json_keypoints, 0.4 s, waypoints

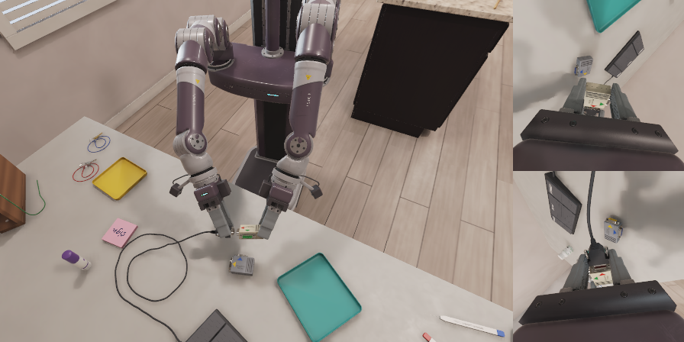R 685 123 136, 47 52 -71, -71 -26 -66, 38. L 655 216 135, 70 -15 -69, 71 25 66, 44. Camera 924 326 750, -56 -25 -79, -35 94 -5
{"right": {"points": [628.3, 60.8, 221.1, 705.7, 130.9, 155.3, 664.6, 115.9, 116.8]}, "left": {"points": [570.4, 234.4, 218.1, 677.3, 224.0, 155.8, 632.1, 207.8, 113.6]}}

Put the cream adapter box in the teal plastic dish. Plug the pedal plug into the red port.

{"right": {"points": [625.8, 64.4, 221.1, 700.8, 133.0, 152.9, 666.7, 121.0, 120.6]}, "left": {"points": [570.4, 234.4, 218.1, 673.8, 222.7, 152.6, 635.7, 209.0, 117.0]}}
